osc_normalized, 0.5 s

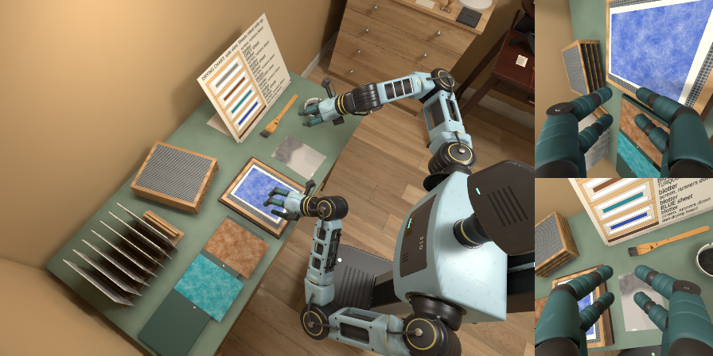R 504 -302 1051, 67 -5 -74, -38 -88 -28, 24, tips 18 -20 131, 19 20 131, -19 20 131, -19 -20 131. L 509 -9 949, 74 -7 -67, -67 7 -74, 26, tips 19 21 131, 19 -21 131, -19 -21 131, -19 21 131. Base. Camera 428 355 1853, 13 -44 -89, -93 -36 4

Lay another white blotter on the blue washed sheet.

[0.000, 0.000, 0.000, 0.000, 0.000, 0.000, 0.57, 0.000, 0.000, 0.000, 0.000, 0.000, 0.000, 0.000, 0.000, 0.000, 0.000, 0.000, 0.000, 0.234, 0.277, -0.012, 0.435, -0.139, -0.179, 0.72, 0.000, -0.028, -0.001, 0.000, 0.029, 0.003, 0.000, 0.032, -0.003, 0.000, -0.038, -0.002, 0.000, 0.000, 0.000]
